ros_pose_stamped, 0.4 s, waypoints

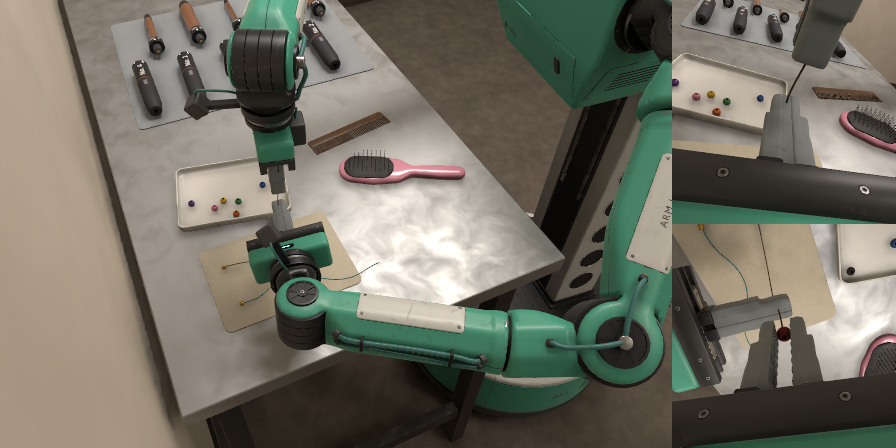R 628 132 174, 2 -3 -100, -11 -99 3, 11. L 631 135 115, -9 -99 -12, -99 8 10, 0. Base. Camera 716 741 789, -18 -62 -76, -95 31 -3
right_pose: {position: {x: 0.6284, y: 0.1318, z: 0.1736}, orientation: {x: 0.998, y: -0.053, z: 0.009, w: 0.016}}
right_gripper: {position: 0.0111}
left_pose: {position: {x: 0.6307, y: 0.1354, z: 0.1150}, orientation: {x: 0.532, y: -0.525, z: 0.422, w: 0.513}}
left_gripper: {position: 0.0000}
base: {forward: 0.0000, left: 0.0000, turn_left: 0.000}

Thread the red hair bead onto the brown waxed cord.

right_pose: {position: {x: 0.6306, y: 0.1329, z: 0.1563}, orientation: {x: 0.998, y: -0.053, z: 0.009, w: 0.016}}
right_gripper: {position: 0.0083}
left_pose: {position: {x: 0.6309, y: 0.1355, z: 0.1148}, orientation: {x: 0.532, y: -0.525, z: 0.422, w: 0.513}}
base: {forward: 0.0001, left: 0.0000, turn_left: 0.000}
